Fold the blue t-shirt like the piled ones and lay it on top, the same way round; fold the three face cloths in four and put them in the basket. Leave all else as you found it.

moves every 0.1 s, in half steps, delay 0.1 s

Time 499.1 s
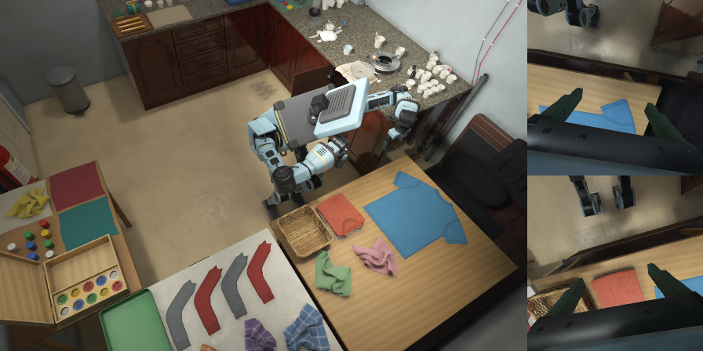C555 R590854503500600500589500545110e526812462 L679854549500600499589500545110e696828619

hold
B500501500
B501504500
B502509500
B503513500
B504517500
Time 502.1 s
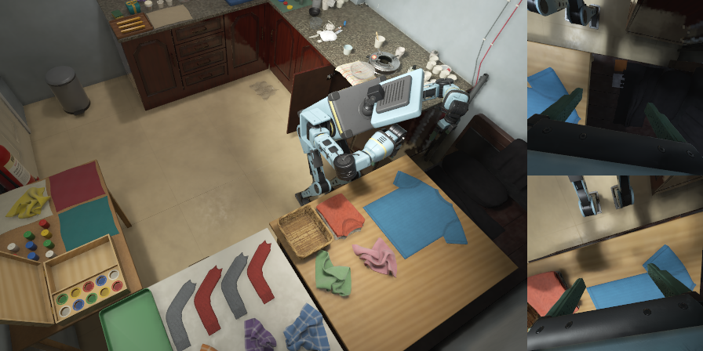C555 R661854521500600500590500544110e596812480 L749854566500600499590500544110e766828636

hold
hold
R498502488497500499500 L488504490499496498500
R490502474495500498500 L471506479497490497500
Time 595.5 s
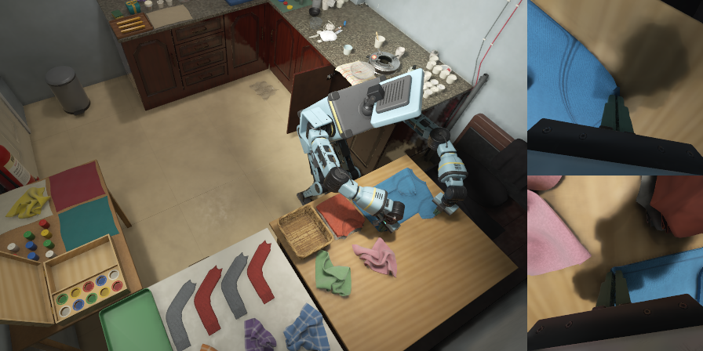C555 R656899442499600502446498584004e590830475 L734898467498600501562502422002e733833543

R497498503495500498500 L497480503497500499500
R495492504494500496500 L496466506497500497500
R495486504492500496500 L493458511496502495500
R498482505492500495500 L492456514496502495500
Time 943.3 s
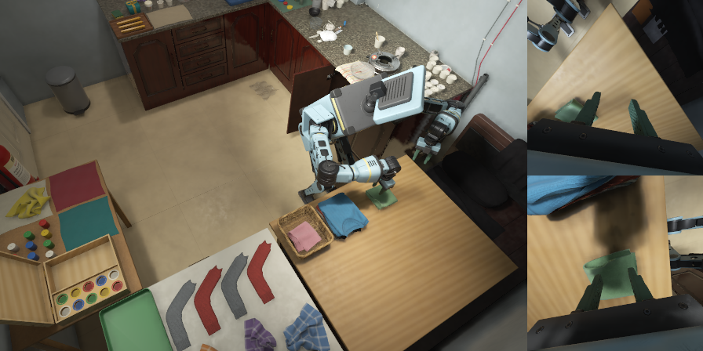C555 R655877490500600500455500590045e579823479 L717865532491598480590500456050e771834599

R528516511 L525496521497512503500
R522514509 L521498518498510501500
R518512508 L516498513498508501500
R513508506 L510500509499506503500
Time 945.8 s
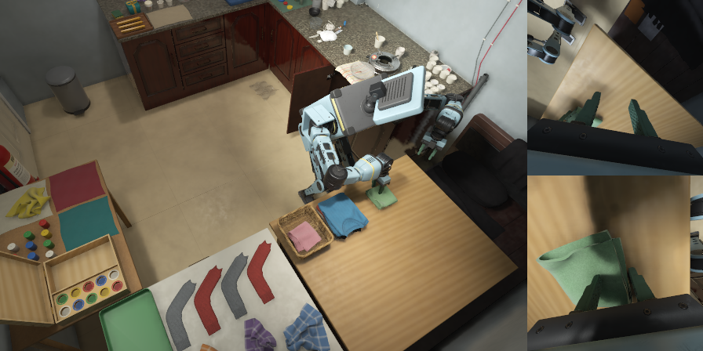C555 R662897502510598482457520588048e589830479 L724864538486597478584500445050e773834612

R500502500
R500504500
R500504500
R499504498
R499506498
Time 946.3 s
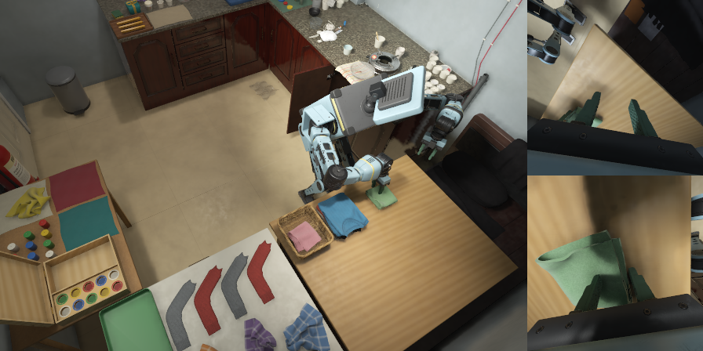C555 R662897502510598482457520588048e589831479 L724864538486597478584500445050e773834612

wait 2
R502502499
hold
R500504500
R501504497498500501495
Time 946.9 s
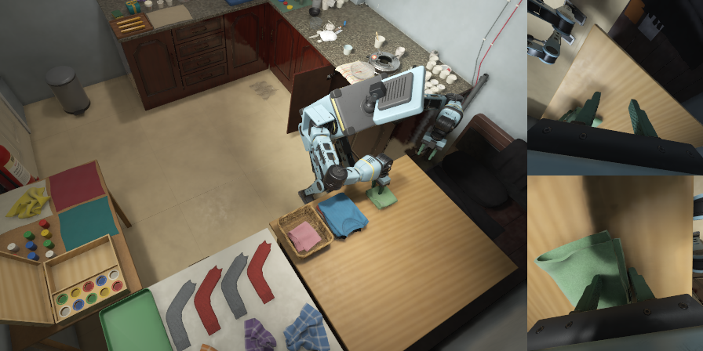C555 R662898502510598482457520588048e589831479 L724864538486597478584500445050e773834612

R502504495496500499500
R502502495495500498493
R502502493495500498500
R502504493495500498491
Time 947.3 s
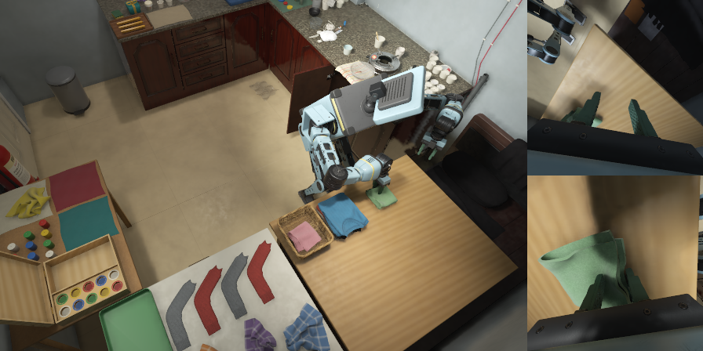C555 R663898501511597479457524587037e589831479 L724864538486597478584500445050e773834612

R504502494495502498500
R502502495495500498496
R502504493497500497500
R502504493497500499493
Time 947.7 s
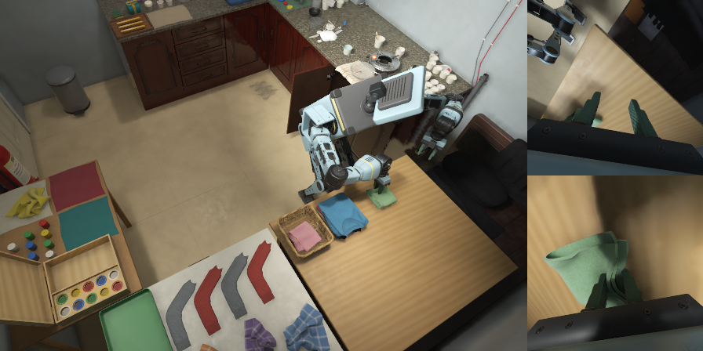C555 R663898500513596475458528586025e589831479 L724864538486597478584500445050e773834612

R504502492
R502502495500500500493
R502502495
R502504495500500500492
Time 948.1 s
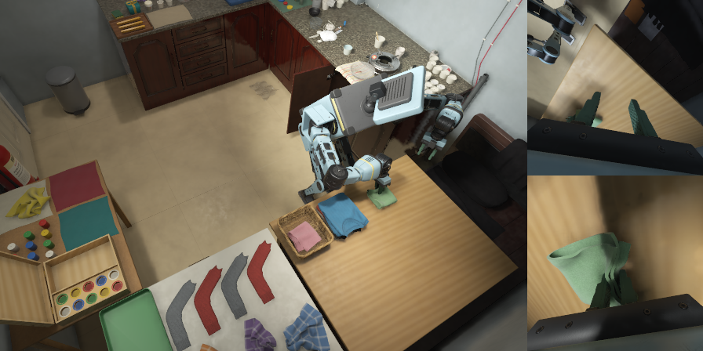C555 R664897499514596474458530586016e589831479 L724864538486597478584500445050e773834612

R502504495501500502492
R501506497501500502493
R499506498500500500494
R500506500502500499494
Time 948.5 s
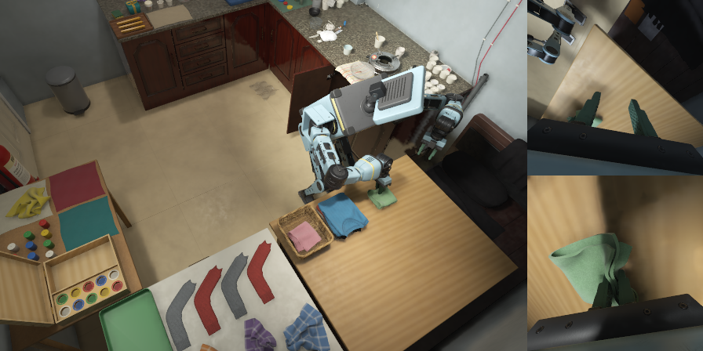C555 R664897498513596474458529586012e589830479 L724864538486597478584500445050e773834612

R500506500502502499494
R499506498500502500494
hold
hold
hold
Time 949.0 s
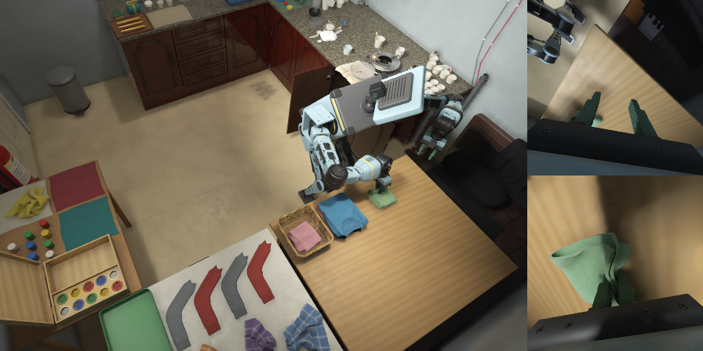C555 R664897498513596474458530586012e589830479 L724864538486597478584500445050e773834612

hold
R501494497503500501500
R501488496505500502500
R502480495506498504500
R504472492506498504500
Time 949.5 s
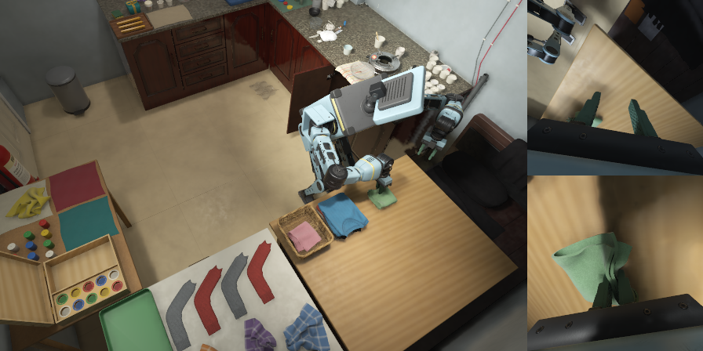C555 R664895498512596476458527587011e589830479 L724864538486597478584500445050e773834612

R504468492506500504500
R504468492507500502500
R504474494505500502500
R502478495505500502500
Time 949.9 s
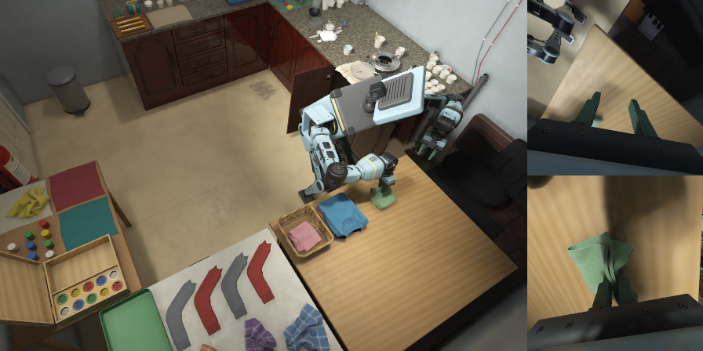C555 R665889496510598480457522587011e588827479 L724864538486597478584500445050e773834612

hold
R500496500
hold
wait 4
R502492495
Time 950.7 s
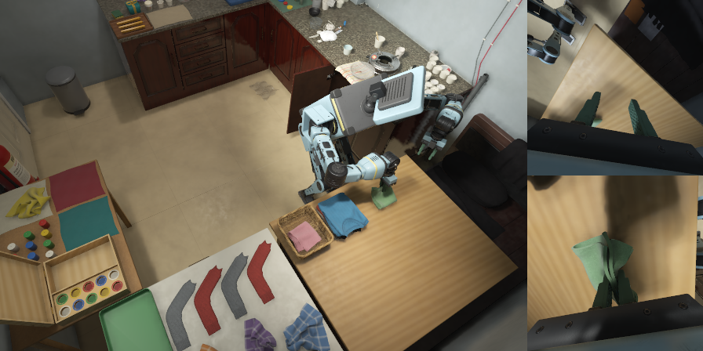C555 R665886496509598482456520588011e588826479 L724864538486597478584500445050e773834612

R503482490503500501500
R503474484
R503468480503500503500
R501462474505500502500e494476502
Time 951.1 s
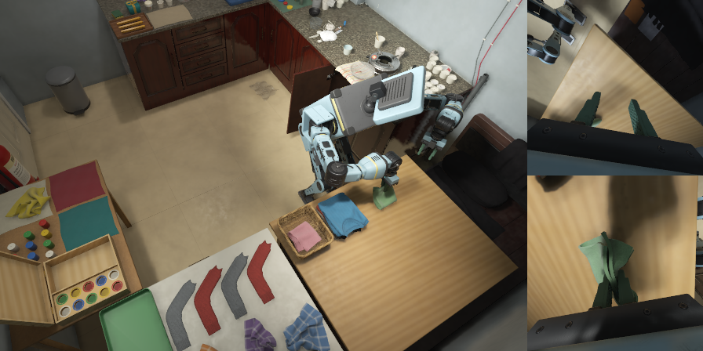C555 R666882493509598483456519588011e588825480 L724864538486597478584500445050e773834612

R500456470505500502500
R495450468505500502500
R489448470505500502500
R477446472505500502500
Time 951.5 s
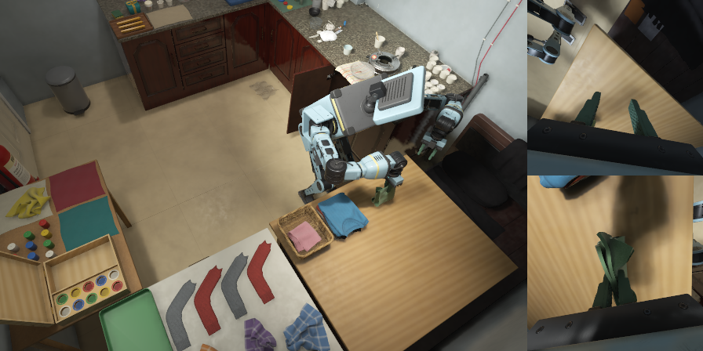C555 R666872486507599486456515588011e587820480 L724864538486597478584500445050e773834612

R466444472505500502500
R455442470505500502500
R445444465
R437448461503500503500e445476507
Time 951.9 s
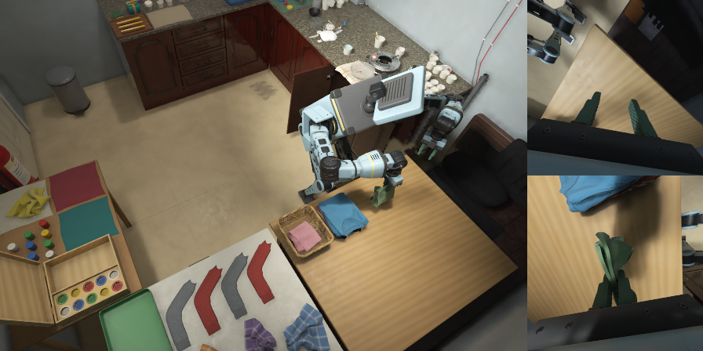C555 R658860480506599489456512589011e580816481 L724864538486597478584500445050e773834612

R431454463
R431464463505500502500
R431474461
R431482461
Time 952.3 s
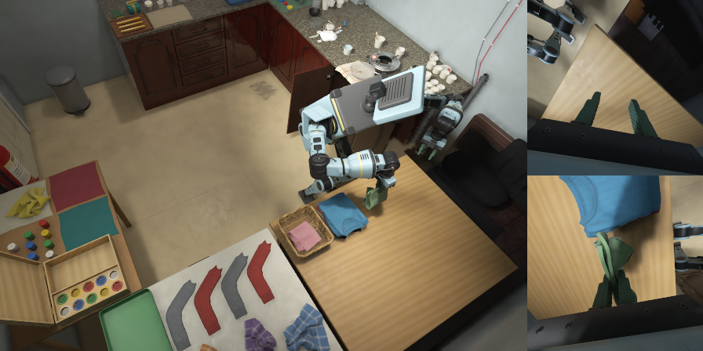C555 R643851471505600492456509589011e567813482 L724864538486597478584500445050e773834612

R431488461501500502500
R431490461e447504513
R428492460501498502500e446504515
R426492461e448510515
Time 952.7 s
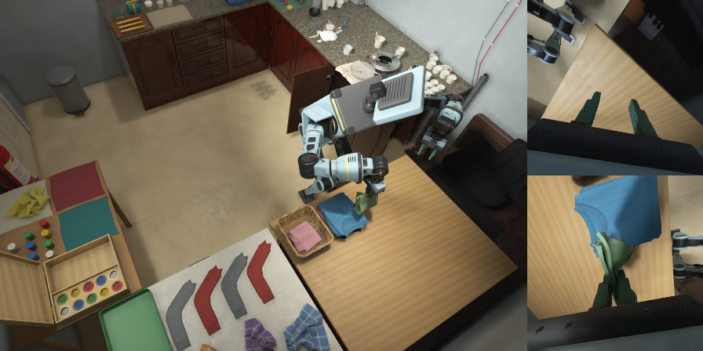C555 R628848463504600492456509589011e555814484 L724864538486597478584500445050e773834612

R426494461e450510516
R425494459e453510517
R424494460e454510519
R424496460e459512517
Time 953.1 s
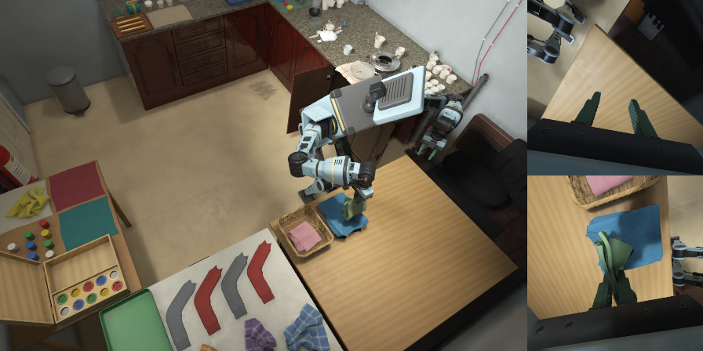C555 R612847454504600492455509589011e544816487 L724864538486597478584500445050e773834612

R425498459500498500500e462510518
R425500459e468510516
R425500459e471510515
R425502457e472508517
